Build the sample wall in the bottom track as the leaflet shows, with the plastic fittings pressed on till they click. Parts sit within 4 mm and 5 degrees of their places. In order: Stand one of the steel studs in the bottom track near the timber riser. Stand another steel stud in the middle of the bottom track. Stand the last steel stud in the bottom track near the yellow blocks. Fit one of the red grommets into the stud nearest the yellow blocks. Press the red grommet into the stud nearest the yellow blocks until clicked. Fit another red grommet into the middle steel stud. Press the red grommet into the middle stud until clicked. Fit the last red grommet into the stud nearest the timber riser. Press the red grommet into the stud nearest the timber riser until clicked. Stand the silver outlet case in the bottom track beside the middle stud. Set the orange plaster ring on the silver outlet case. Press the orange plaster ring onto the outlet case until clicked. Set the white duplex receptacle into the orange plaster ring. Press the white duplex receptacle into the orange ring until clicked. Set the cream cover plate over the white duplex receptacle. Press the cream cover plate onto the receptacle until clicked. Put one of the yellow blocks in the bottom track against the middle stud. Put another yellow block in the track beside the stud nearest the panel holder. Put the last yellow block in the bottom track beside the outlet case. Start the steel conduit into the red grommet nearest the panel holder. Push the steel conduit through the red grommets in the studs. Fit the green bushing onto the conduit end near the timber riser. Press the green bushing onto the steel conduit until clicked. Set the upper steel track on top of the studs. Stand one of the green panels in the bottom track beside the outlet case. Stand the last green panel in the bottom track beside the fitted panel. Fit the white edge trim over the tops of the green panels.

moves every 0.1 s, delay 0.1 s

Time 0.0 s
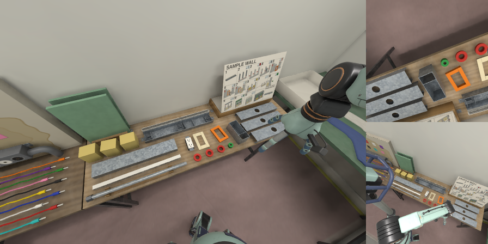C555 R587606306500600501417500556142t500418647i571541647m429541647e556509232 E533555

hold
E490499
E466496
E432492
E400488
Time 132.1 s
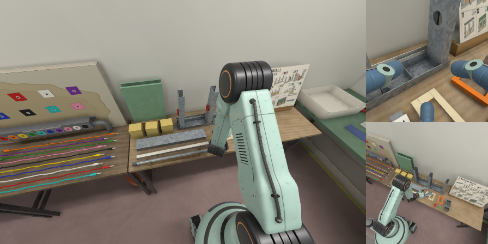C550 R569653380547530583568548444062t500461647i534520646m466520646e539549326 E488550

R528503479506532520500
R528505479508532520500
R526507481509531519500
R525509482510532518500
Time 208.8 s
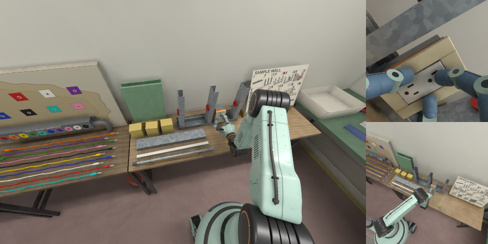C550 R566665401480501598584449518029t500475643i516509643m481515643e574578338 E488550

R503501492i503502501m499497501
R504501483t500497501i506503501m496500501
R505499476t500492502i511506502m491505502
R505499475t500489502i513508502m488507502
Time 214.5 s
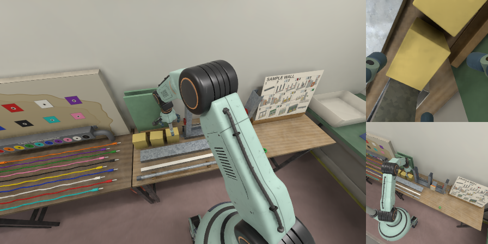C550 R482658377508600505480496598100t500441647i550529647m450529646e513544314 E488550

hold
R500507501501501500500
R500514501501502500500
R499516500500501500500
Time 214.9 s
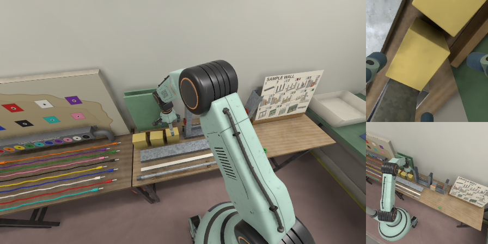C550 R482659378508600506480496598100t500441647i550529647m450529646e513544315 E488550

R499514500
R500510500
R500506500
hold
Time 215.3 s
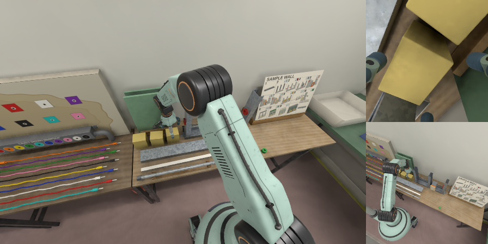C550 R482665378508600506481496598100t500441647i550529647m450529646e512548317 E488550

hold
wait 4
R501500499
hold
R500500500
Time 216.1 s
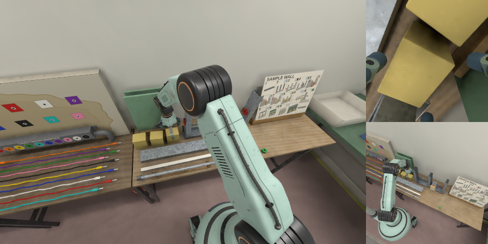C550 R482666377508600506481496598100t500441647i550529647m450529646e512547316 E488550

hold
Rt500507500i496498500m504497500
R500501502
R499502503i496498500m505497500
R499503502i496497500m505498500
R500503501i496497500m505498500
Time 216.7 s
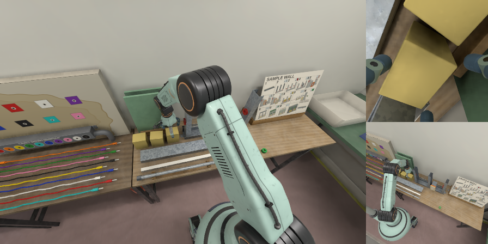C550 R481666378508600506481496598090t500448647i546527647m454526646e511549317 E488550

R500503500i496497500m505497500
R500503500t500504500i496498500m504497500
R500502500t500505500i496498500m504497500
R500502500t500505500i496498500m504497500
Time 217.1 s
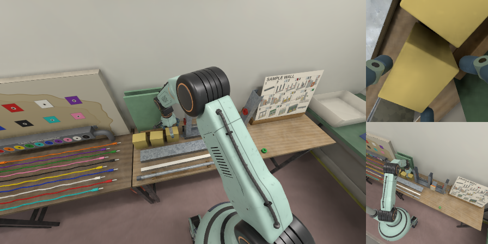C550 R481667378508600506481496598082t500449647i542524647m459524646e511549317 E488550

Rt500501500i499499500m501499500
Rt500504499i495497499m505497499
Rt500508499i491494498m509495498
Rt500510499i488492498m511493498
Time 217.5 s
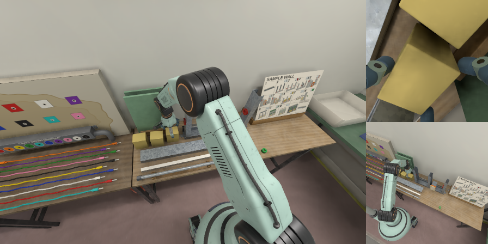C550 R481668378508600506481496598077t500451646i540524646m462523646e511549318 E488550

Ri490492499m508494499
Rt500512499i491490499
Rm503495500
Ri493489498
